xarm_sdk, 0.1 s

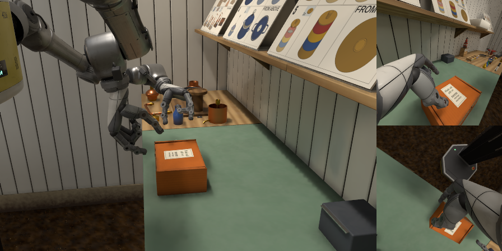R 501 -155 1001, 77 5 -64, -64 0 -77, 31, tips 13 18 134, 16 84 135, 7 47 80, -11 44 72. L 585 116 962, -7 -69 -72, -91 33 -23, 50, tips 11 -5 134, 16 -96 135, 7 -47 80, -11 -43 72. Base. Camera 532 -886 1304, 8 94 -35, 100 -9 -1
right.set_servo_cartesian([501.2, -154.6, 1001.2, -129.8, 1.7, -87.6])
right.set_gripper_position(252)
right.move_thumb(13.3, 18.4, 133.8)
right.move_index(16.0, 84.1, 135.4)
right.move_middle(6.9, 46.7, 80.2)
right.move_ring(-10.8, 43.7, 71.5)
left.set_servo_cartesian([585.0, 115.7, 962.3, -162.2, -41.3, -122.0])
left.set_gripper_position(412)
left.move_thumb(11.2, -5.0, 133.5)
left.move_index(15.8, -96.2, 135.5)
left.move_middle(7.0, -46.8, 79.9)
left.move_ring(-10.8, -43.4, 71.5)
base.move(0.0, 0.0, 0.0)

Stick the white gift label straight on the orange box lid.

right.set_servo_cartesian([501.2, -154.7, 1001.0, -129.8, 1.7, -87.6])
right.set_gripper_position(250)
right.move_thumb(13.0, 18.2, 133.8)
right.move_index(15.7, 83.4, 134.7)
right.move_middle(7.0, 46.6, 79.6)
right.move_ring(-10.8, 43.7, 71.6)
left.set_servo_cartesian([583.7, 154.9, 975.0, -162.4, -41.4, -122.2])
left.set_gripper_position(413)
left.move_thumb(10.8, -4.1, 133.6)
left.move_index(16.4, -96.8, 135.6)
left.move_middle(7.0, -46.8, 80.0)
base.move(-0.2, -0.1, 0.0)
